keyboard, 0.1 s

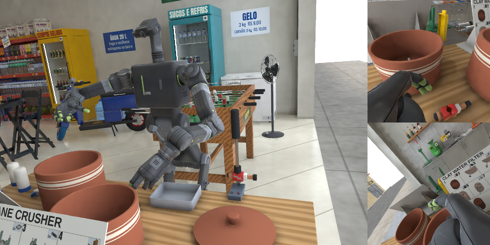R -483 210 1120, 71 26 -65, -68 0 -74, 96, tips 15 -12 123, 23 106 124, 6 106 125, -10 40 67, -21 39 60. L -203 450 903, -49 82 28, 49 0 87, 65, tips 15 -7 124, 24 -87 125, 6 -87 125, -10 -40 66, -21 -39 60. Base. Camera 556, -2 25 97, 100 10 0

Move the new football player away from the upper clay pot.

L> a6 f9 w2 middle 0 1 0
